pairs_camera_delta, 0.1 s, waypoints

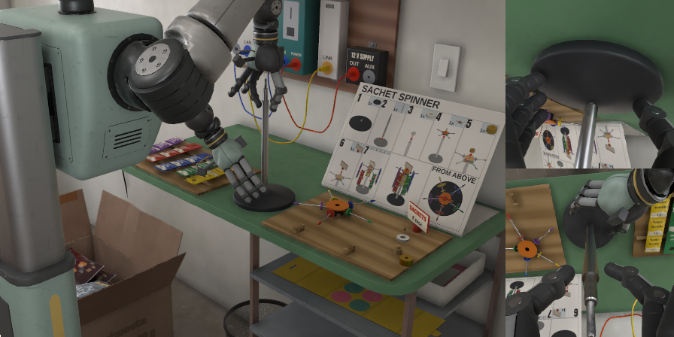R 32 -161 1546, 1 93 38, -70 -27 67, 32, tips 0 -26 145, 23 101 131, 0 24 147, -23 101 131. L 4 46 1626, 60 76 24, -3 -27 96, 95, tips 0 57 145, 23 -55 146, 0 -55 147, -23 -55 147. Base. Camera 682, 0 -93 -37

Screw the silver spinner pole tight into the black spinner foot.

R: position x=+1 y=+0 z=+1 rotation rx=+0.0 ry=-30.7 rz=-12.3 grip=+1 thumb thumb_x=+0 thumb_y=-1 thumb_z=+0 index index_x=+0 index_y=+2 index_z=-2 middle middle_x=+0 middle_y=+0 middle_z=+0 ring ring_x=+0 ring_y=+2 ring_z=-1 | L: position x=+1 y=+6 z=+3 rotation rx=-1.8 ry=+0.7 rz=+0.5 grip=+1 thumb thumb_x=+0 thumb_y=+0 thumb_z=+1 index index_x=+0 index_y=+0 index_z=+0 middle middle_x=+0 middle_y=+0 middle_z=+0 ring ring_x=+0 ring_y=+0 ring_z=+0 | base forward=+0 left=+0 turn_left=+0.0
